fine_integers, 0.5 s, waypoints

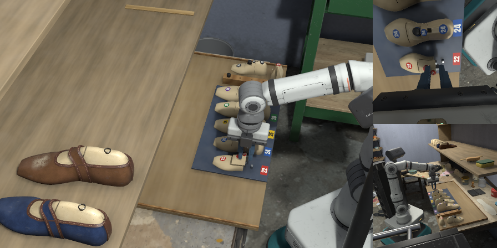R 241 327 74, 0 0 -100, -64 -76 0, 17. Base. Camera -676 995 1293, 64 -33 -70, -46 -89 0
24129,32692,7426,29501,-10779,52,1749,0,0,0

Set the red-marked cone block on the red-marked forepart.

24363,33098,6762,29384,-10878,129,3248,-1,2,0
